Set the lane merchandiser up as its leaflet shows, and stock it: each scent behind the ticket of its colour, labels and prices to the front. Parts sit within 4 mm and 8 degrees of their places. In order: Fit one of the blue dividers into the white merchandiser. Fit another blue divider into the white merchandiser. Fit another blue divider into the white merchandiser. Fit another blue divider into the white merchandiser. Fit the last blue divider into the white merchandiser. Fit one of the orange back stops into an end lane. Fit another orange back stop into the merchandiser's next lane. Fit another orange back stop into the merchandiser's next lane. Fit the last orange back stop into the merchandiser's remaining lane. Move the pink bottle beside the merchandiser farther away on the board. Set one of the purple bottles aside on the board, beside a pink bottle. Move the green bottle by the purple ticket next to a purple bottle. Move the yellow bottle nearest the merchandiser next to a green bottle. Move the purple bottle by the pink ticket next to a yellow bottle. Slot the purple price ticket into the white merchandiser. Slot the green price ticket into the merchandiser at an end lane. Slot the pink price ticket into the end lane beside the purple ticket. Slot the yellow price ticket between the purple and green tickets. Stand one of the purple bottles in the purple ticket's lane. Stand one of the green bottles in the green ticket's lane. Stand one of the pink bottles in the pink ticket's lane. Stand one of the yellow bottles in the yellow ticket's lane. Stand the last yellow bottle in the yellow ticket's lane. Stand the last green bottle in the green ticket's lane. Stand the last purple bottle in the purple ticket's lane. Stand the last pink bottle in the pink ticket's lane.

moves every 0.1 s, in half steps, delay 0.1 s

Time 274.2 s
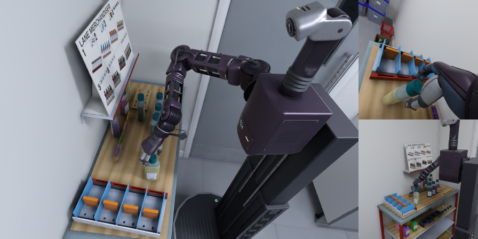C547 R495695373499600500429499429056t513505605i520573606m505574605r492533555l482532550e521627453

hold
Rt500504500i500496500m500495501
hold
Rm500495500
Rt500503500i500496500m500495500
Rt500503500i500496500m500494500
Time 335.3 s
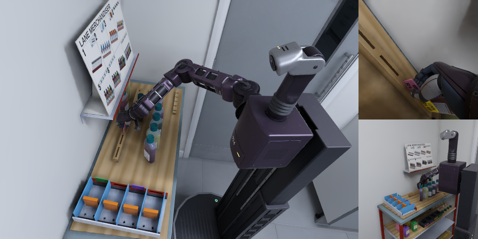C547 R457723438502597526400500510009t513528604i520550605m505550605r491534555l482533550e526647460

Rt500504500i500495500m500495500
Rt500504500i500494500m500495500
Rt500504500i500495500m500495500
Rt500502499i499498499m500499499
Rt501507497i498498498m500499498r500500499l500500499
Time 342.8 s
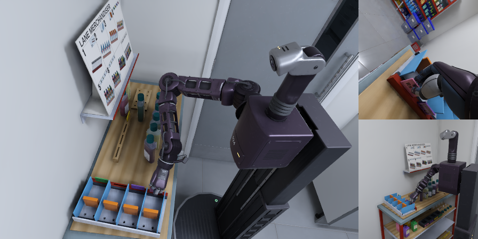C547 R502720352473596499489496401000t513533604i520545605m505545605r492536547l481535542e510650435

R501506498
R501506498
hold
hold
hold
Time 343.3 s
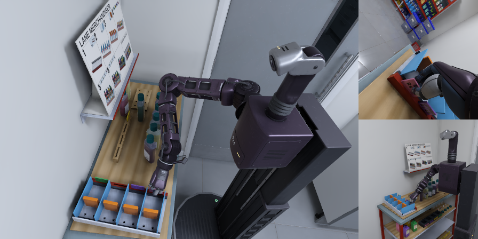C547 R502721352473596499489496401000t512533604i520545605m505545605r492536547l481535542e511650435

R504500498502498504500
R507498498502498510500
hold
hold
R500500497
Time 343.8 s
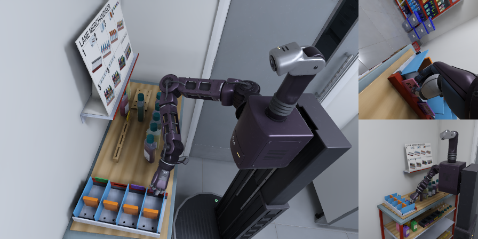C547 R502721352469595500490497401000t512533604i520545605m505545605r492536547l481535542e511651436

R500504497
R501506498
R501504498
R501502498
hold
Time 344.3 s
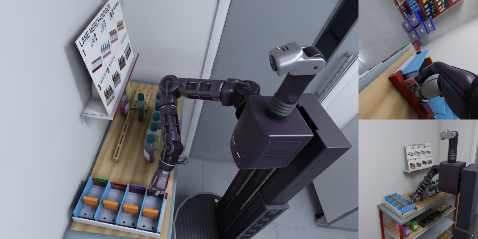C547 R502722352469595500490496401000t512533604i520545605m505545605r492536547l481535542e511652435

hold
R501500498
hold
hold
R500502500
hold
R501500498t502510497i499496499m499495498
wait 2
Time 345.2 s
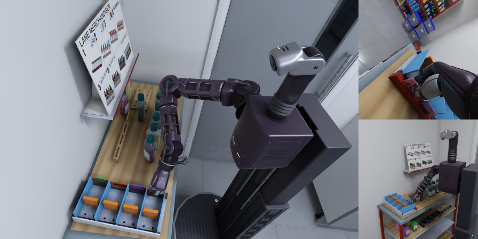C547 R502722352469595500490496401000t513533604i520546605m505545605r492536547l481535542e511652436

hold
R501502498
R500504497
R500506497
hold
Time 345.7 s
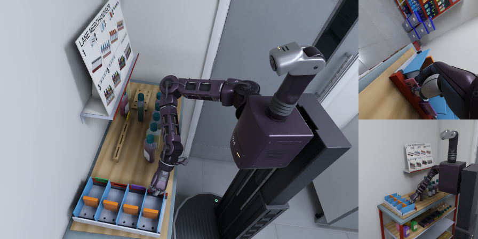C547 R502723352469595500490496401000t513533604i520545605m504545605r492536547l481535542e511653435

R501504498
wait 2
Rt501507497i499497499m500497498
Rt500502499i500499499m500499499
Rt500499500i500501500m500501500
Rt500497500i500503500m500503500
Rt500495500i500505500m500505500
Rt500490500i500510500m500510500r500500501l500499503
